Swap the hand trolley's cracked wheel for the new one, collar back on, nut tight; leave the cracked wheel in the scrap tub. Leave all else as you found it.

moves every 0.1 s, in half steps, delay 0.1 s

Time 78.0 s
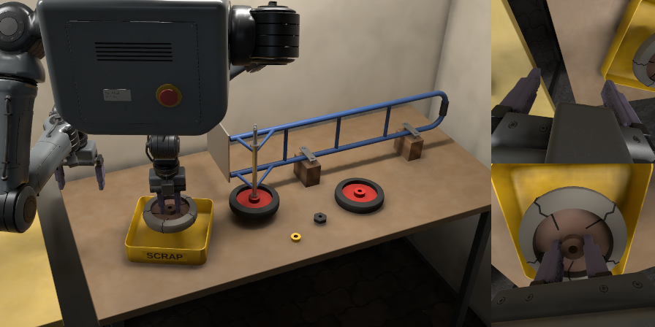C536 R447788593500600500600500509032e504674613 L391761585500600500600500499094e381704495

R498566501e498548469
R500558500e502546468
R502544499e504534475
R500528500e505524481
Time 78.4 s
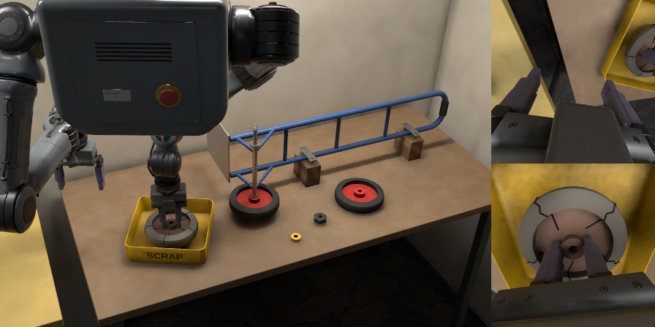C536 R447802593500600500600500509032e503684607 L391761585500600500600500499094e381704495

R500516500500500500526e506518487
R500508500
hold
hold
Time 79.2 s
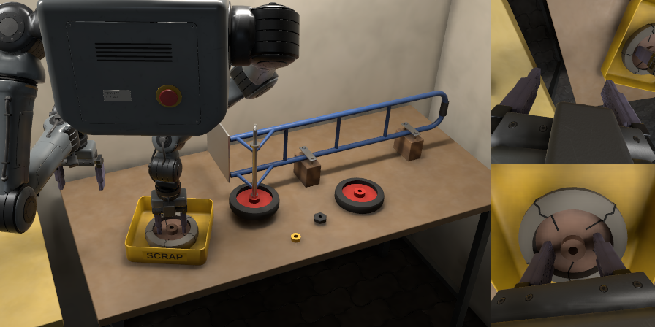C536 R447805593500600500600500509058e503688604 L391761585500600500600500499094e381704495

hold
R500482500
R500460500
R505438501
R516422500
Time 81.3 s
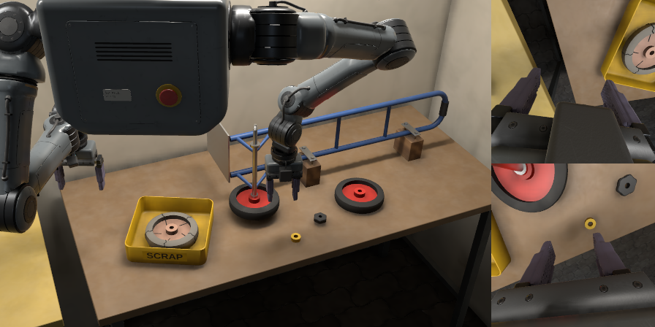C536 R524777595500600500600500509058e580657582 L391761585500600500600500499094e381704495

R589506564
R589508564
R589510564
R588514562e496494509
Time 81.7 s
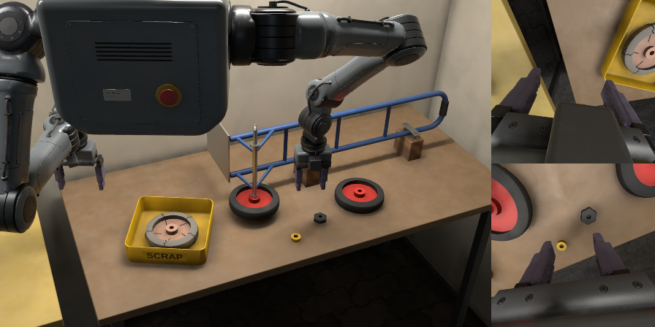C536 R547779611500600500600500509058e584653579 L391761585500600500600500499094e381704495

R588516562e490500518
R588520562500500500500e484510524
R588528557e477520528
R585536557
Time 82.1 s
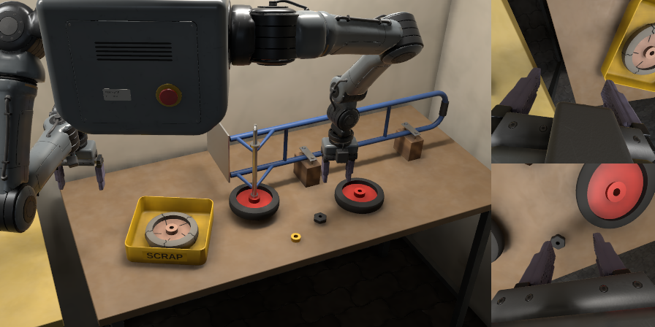C536 R567783624500600500600500509058e582653582 L391761585500600500600500499094e381704495

R578548549
R567558542
R540554525
R515542510
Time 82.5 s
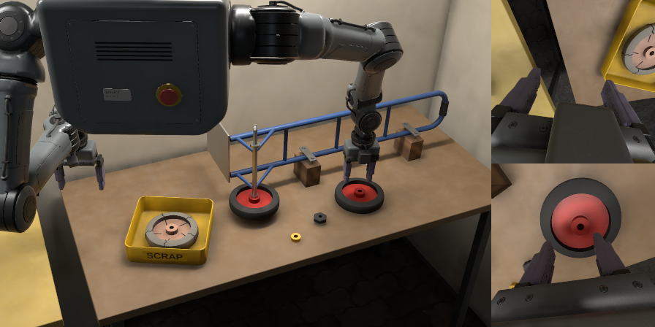C536 R584793635499600500600501509058e572664590 L391761585500600500600500499094e381704495

R505522501
hold
R503500501
hold
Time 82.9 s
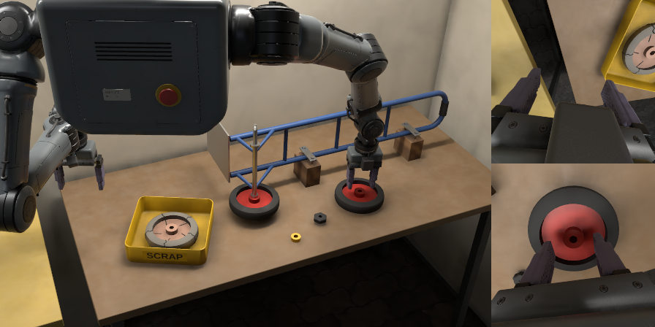C536 R586798637500600500600500509058e566670592 L391761585500600500600500499094e381704495

R497502499
R500510500
R500518500
R499526498
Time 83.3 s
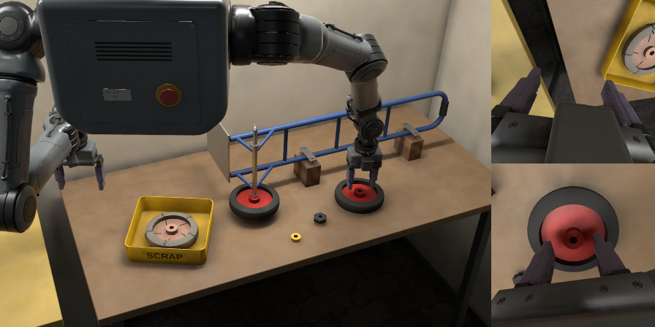C536 R586799637500600500600500509058e566671592 L391761585500600500600500499094e381704495

R498528501
R500524500
R500516500500500500460
R500508500500500500460
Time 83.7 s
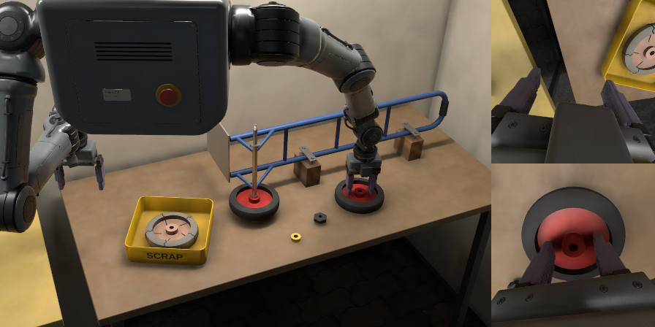C536 R585805637500600500600500509058e560678593 L391761585500600500600500499094e381704495

R501504502500500500460
R500502500500500500460
R500500500500500500463
hold
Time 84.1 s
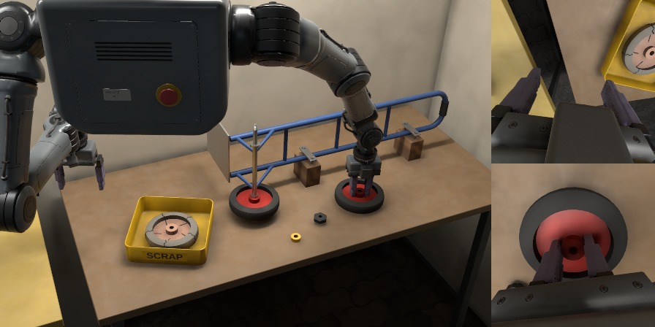C536 R586806637500600500600500509034e558680593 L391761585500600500600500499094e381704495

hold
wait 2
R502486499
R499466498
R491438501
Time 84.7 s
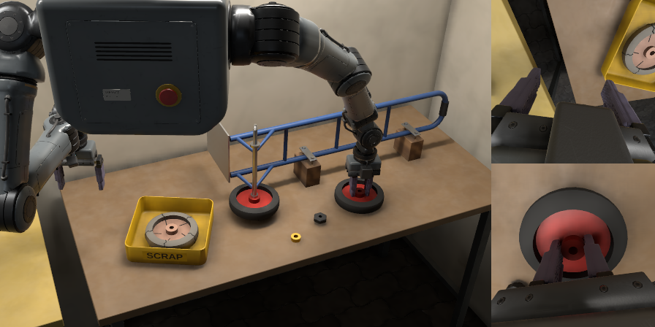C536 R585805637500600500600500509034e559678592 L391761585500600500600500499094e381704495

R476416498
R457408495
R447412492
R441416491
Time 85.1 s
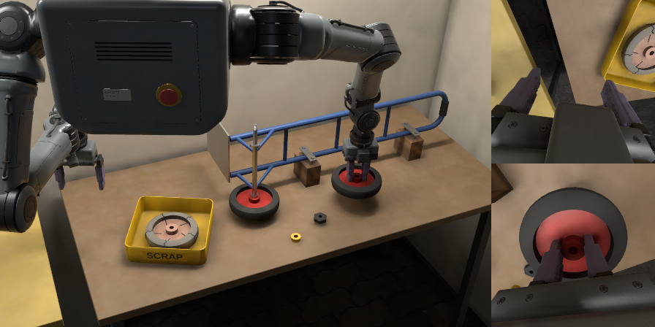C536 R580789636500600500600500509034e574660589 L391761585500600500600500499094e381704495

R438418493
R439418495e522450487
R440418494
R439416492
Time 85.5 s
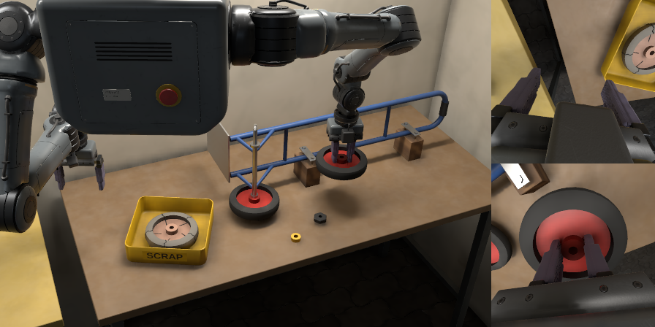C536 R567771634500600500600500509034e582648584 L391761585500600500600500499094e381704495

R439416492
R440418494
R439418495
R437420491
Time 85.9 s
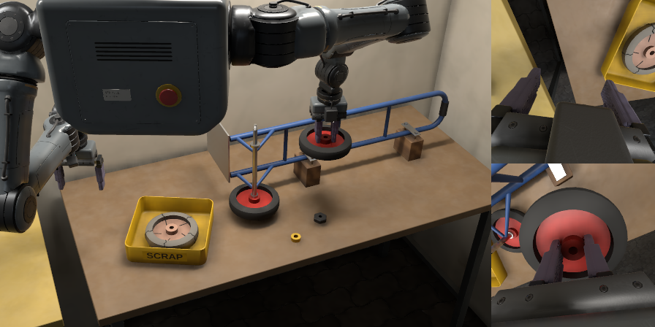C536 R555754632500600500600500509034e585640581 L391761585500600500600500499094e381704495

R436420489
R433424489e493472516
R427428487e488472523
R422436486e481476530
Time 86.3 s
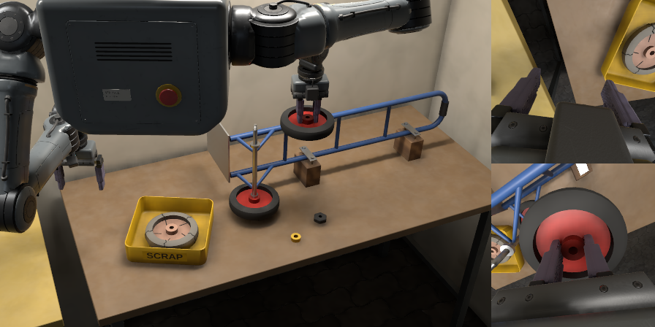C536 R541737630500600500600500509034e585635582 L391761585500600500600500499094e381704495

R416444484e473468541
R410456481e463462552
R409472480e455462557
R416498480e450474557
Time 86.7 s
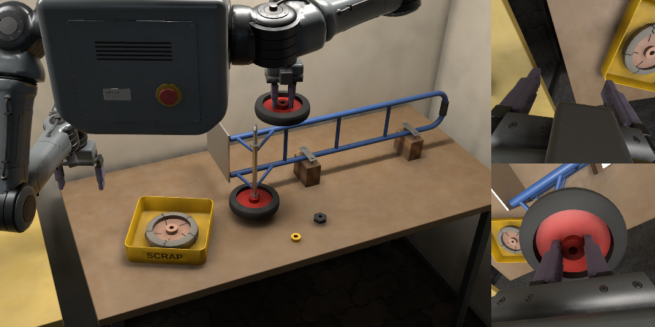C536 R521722626500600500600500509034e579628591 L391761585500600500600500499094e381704495

R429520482e452498552
R456530489e465514535
R484528496
R497516499
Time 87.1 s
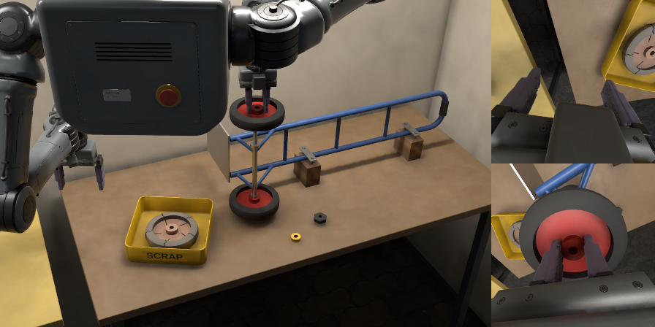C536 R506725622500600500600500509034e569626602 L391761585500600500600500499094e381704495

R500504500
hold
hold
R501504502
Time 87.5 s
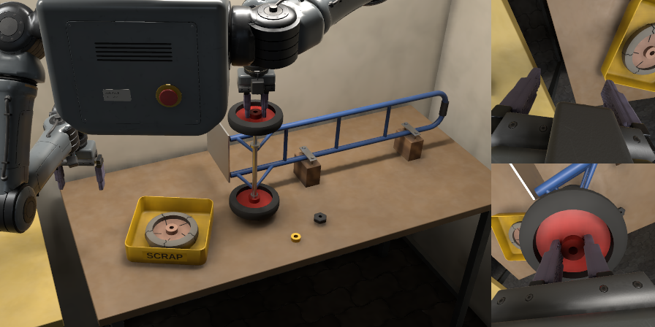C536 R505728622500600500600500509034e568628602 L391761585500600500600500499094e381704495

R501512502
R500518500
R500522500
R501522502
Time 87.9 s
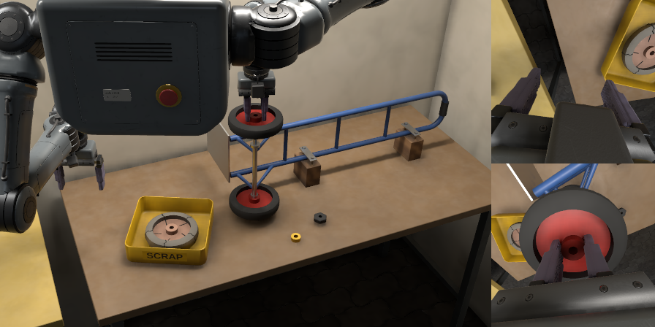C536 R505730622500600500600500509034e568629603 L391761585500600500600500499094e381704495

R500516500
R500508500
hold
hold
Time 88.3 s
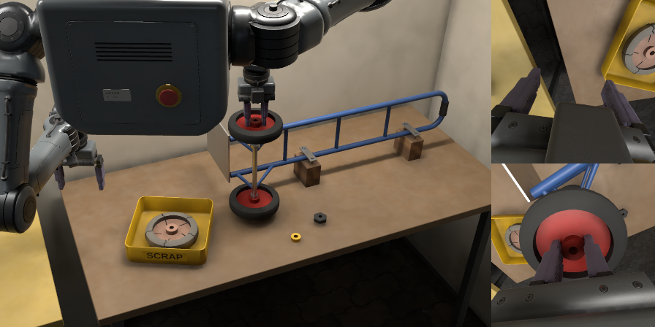C536 R505735622500600500600500509034e567631603 L391761585500600500600500499094e381704495

hold
R500512500
R500528500
R500538500
R500536500
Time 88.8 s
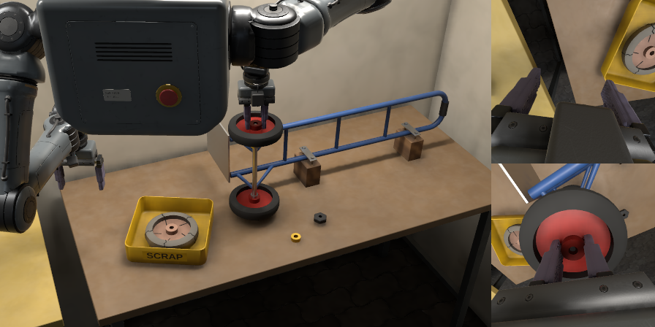C536 R505738622500600500600500509034e567633604 L391761585500600500600500499094e381704495

R500528500
R501520502500500500525
R501510502
R500502500
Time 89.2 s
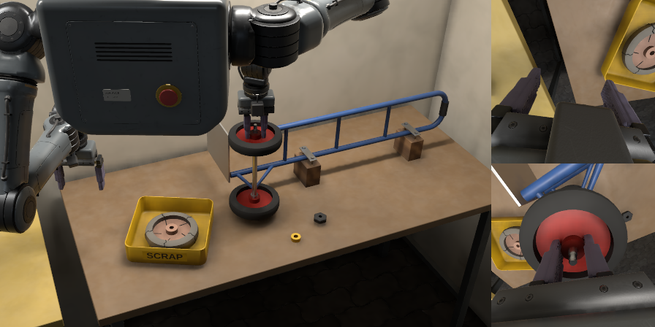C536 R505745622500600500600500509034e566638604 L391761585500600500600500499094e381704495

hold
hold
hold
hold
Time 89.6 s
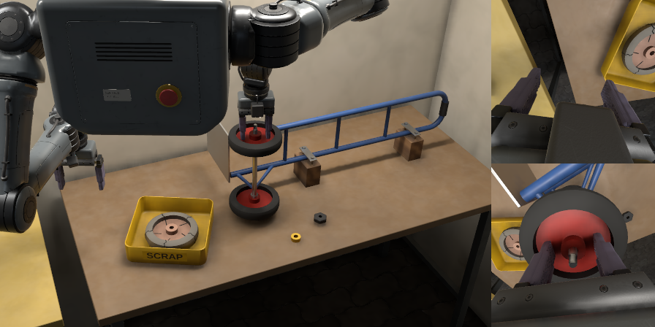C536 R505745622500600500600500509059e566638604 L391761585500600500600500499094e381704495

hold
R500484500e500488500
R500466500e503476498
R502444499e509464495
R507430496
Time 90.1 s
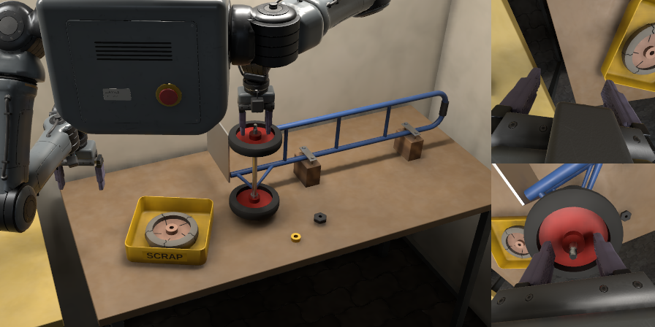C536 R505740622500600500600500509059e566635604 L391761585500600500600500499094e381704495

R522434482500502500500
R542452466
R563480449
R574506440499502498500
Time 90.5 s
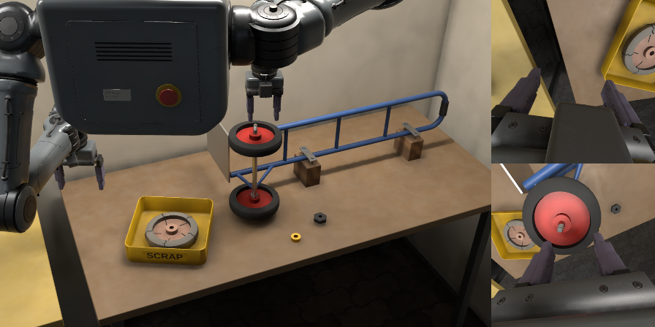C536 R512727617499600500600501508059e573628597 L391761585500600500600500499094e381704495

R573532438
R565550441500502500500
R552566443500504500500
R542578449
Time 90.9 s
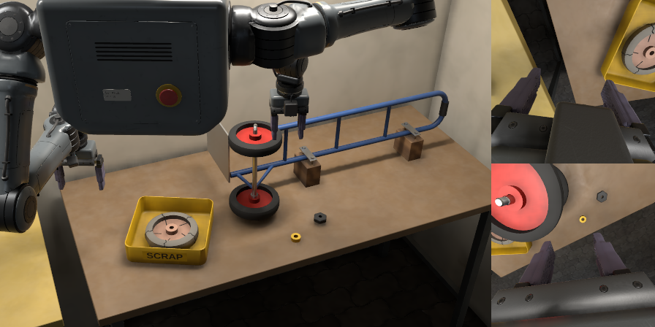C536 R527735604500600500600500506059e586632579 L391761585500600500600500499094e381704495

R529588459500502500500e515542463
R519594465500502500500e505552476
R511598472500504500500e493550497
R507600480e488542514
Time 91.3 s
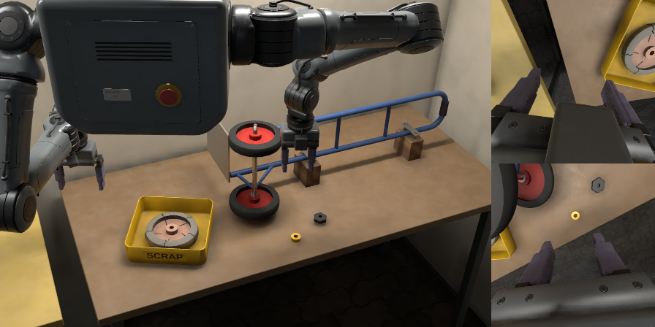C536 R533756594500600499600500504059e590642571 L391761585500600500600500499094e381704495

R505602488e484548516
R502602492501502502500e479558515
R499602491501504502500
R501602495
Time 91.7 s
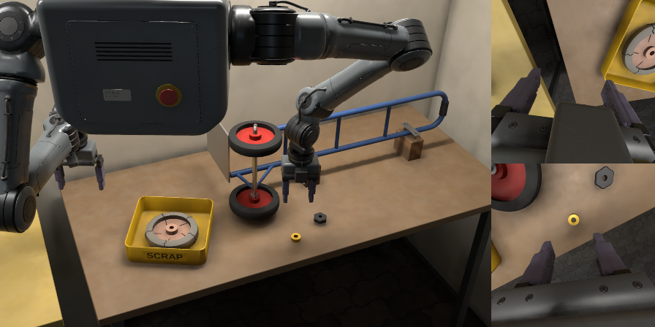C536 R534776592500600499600500503059e586654574 L391761585500600500600500499094e381704496

R501600497502502499500
R499592498
R499568498500502500500
R500542500
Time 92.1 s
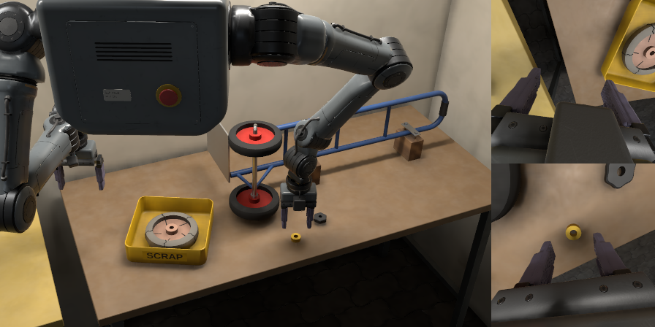C536 R534798591500600500600500501059e578667579 L391761585500600500600500499094e381704495

R501518502
R500504500
hold
hold
R501508502
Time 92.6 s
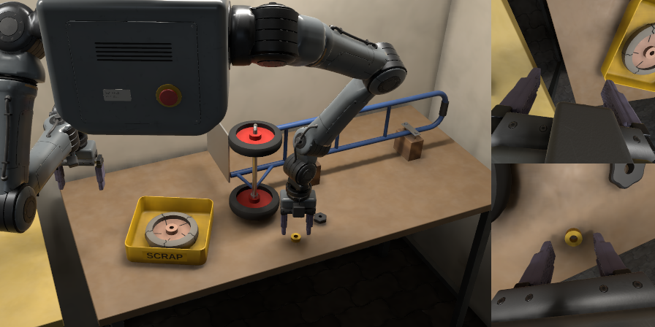C536 R534804591500600500600500500059e575671580 L391761585500600500600500499094e381704495

R502516503
R501522502
R500526500
R500522500
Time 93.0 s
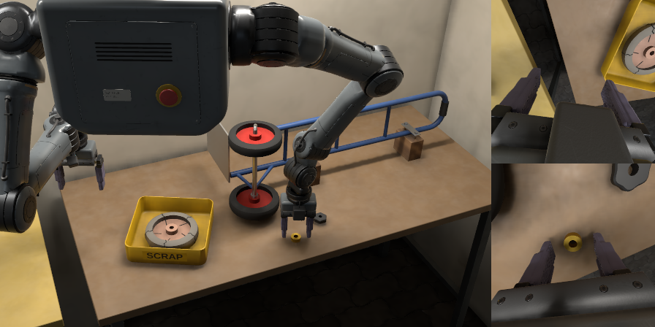C536 R534807591500600500600500500059e574673581 L391761585500600500600500499094e381704495

R500512500500500500460
R500506500500500500460
R500504500500500500460
hold
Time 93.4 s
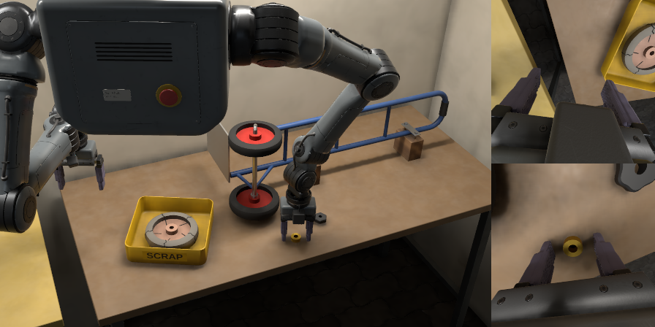C536 R534811591500600500600500500056e572675581 L391761585500600500600500499094e381704495

R500500500500500500460
R500500500500500500466
hold
hold
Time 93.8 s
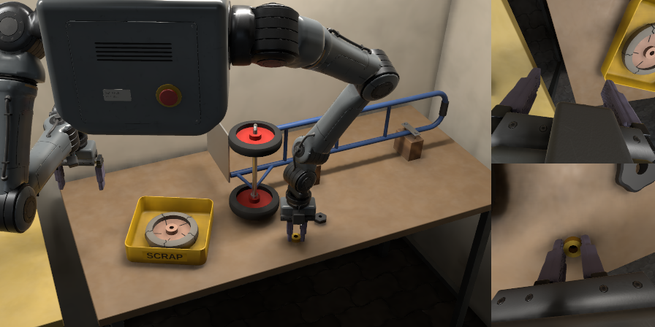C536 R534811591500600500600500500025e572675581 L391761585500600500600500499094e381704495

hold
hold
R500484500
R500462500e519472500
R501432502e531452498
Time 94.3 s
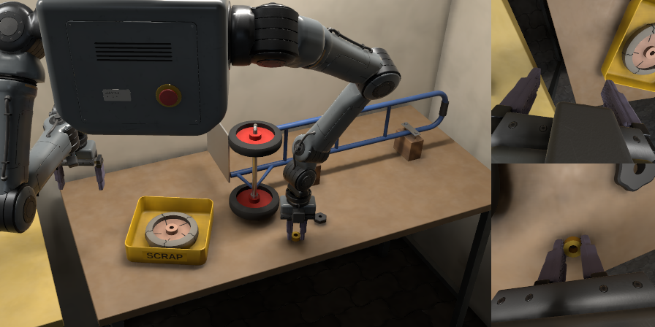C536 R534808591500600500600500500025e572674581 L391761585500600500600500499094e381704495

R501408506
R498398508
R496394509
R497392511
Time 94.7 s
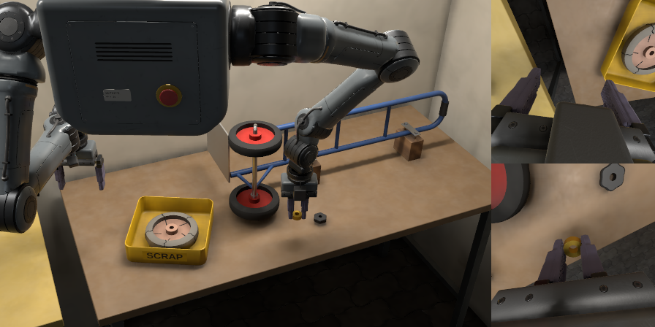C536 R534791592500600500600500500025e581662578 L391761585500600500600500499094e381704495

R498394515
R496394516
R492394518e519452484
R489396521e511454496
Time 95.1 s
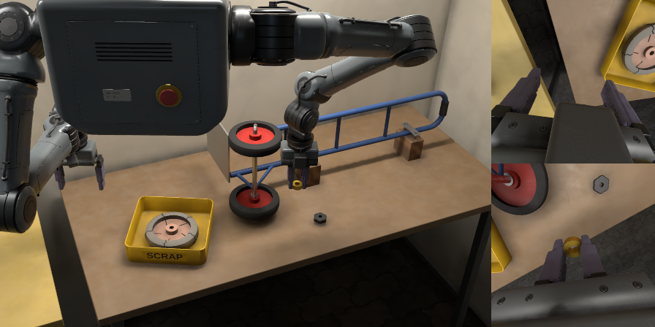C536 R533767595500600500600500500025e588650572 L391761585500600500600500499094e381704495

R485396525
R476400530
R469404534
R458412543
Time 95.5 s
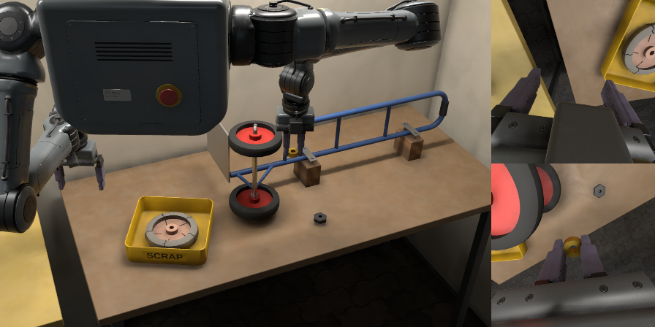C536 R529741601500600500600500500025e589641572 L391761585500600500600500499094e381704495

R446424550e467466570
R434442558e451456590
R427462562e437448593 Le500500500
R431492560e436468584
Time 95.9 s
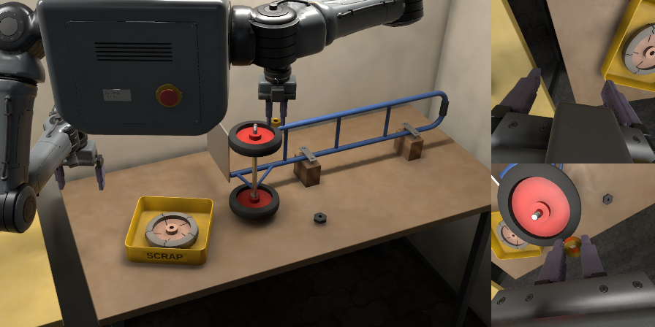C536 R518727611500600500600500500025e582634587 L391761585500600500600500499094e381704495

R441520549e439498566 Le502500499
R461536528
R484534512
R498518504
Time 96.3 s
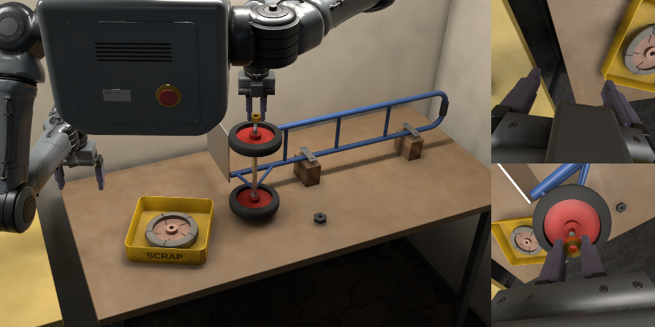C536 R505731622500600499600500500025e569631602 L391761585500600500600500499094e381704495

hold
R500500500
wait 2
R501506502
R501512502
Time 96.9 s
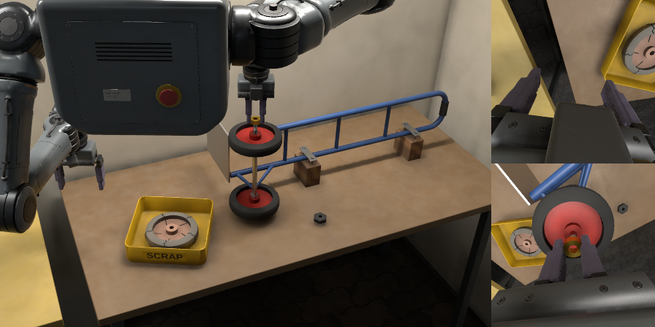C536 R505732622500600500600500500025e568633602 L391761585500600500600500499094e381704495

R500518500
R500522500
R500526500
R500526500
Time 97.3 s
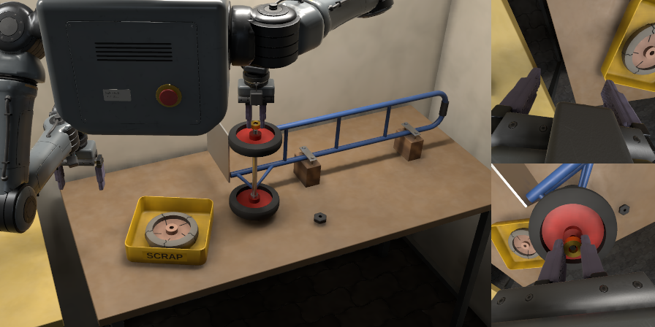C536 R505736622500600500600500500025e568635603 L391761585500600500600500499094e381704495

R500522500
R500516500
R500508500
R500502500
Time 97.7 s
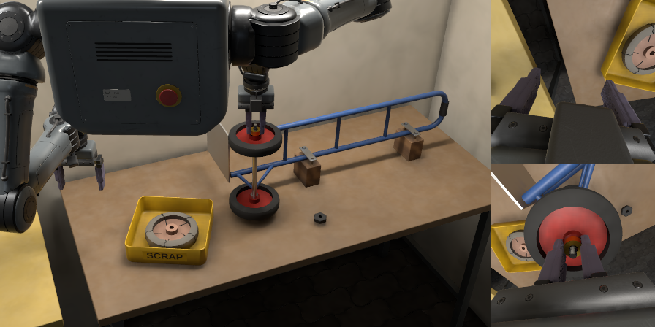C536 R505741622500600500600500500025e567638603 L391761585500600500600500499094e381704495

hold
hold
R500502500500500500514
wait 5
R500490500500500500519
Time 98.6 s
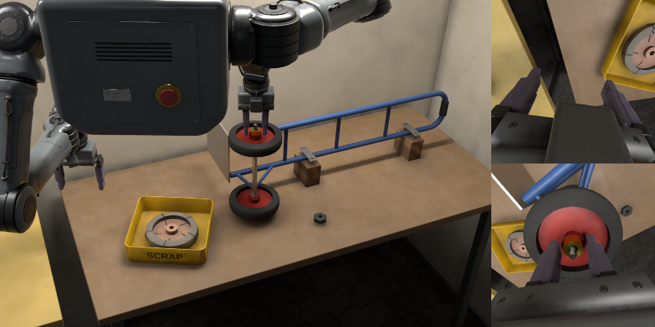C536 R505741622500600500600500500039e567638603 L391761585500600500600500499094e381704495

R500472500
R506454499
R515438498500502500500e522462482
R540442493e537462464 Le500496500
